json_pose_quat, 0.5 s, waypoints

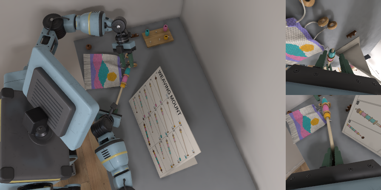R 417 168 49, 31 63 -71, 90 -44 0, 10. L 521 393 95, 9 -64 -76, 75 -47 47, 40. Base. Camera 407 -418 1440, 11 42 -90, 98 -18 3
{"right": {"position": [0.417, 0.168, 0.049], "rotation": [0.201, -0.785, -0.488, -0.326], "gripper": 0.010}, "left": {"position": [0.521, 0.393, 0.095], "rotation": [0.327, 0.850, 0.400, -0.103], "gripper": 0.040}, "base": [0.000, 0.000, 0.000]}

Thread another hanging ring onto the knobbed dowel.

{"right": {"position": [0.390, 0.187, 0.044], "rotation": [0.202, -0.784, -0.488, -0.326], "gripper": 0.000}, "left": {"position": [0.541, 0.405, 0.106], "rotation": [0.194, 0.889, 0.415, 0.020]}}
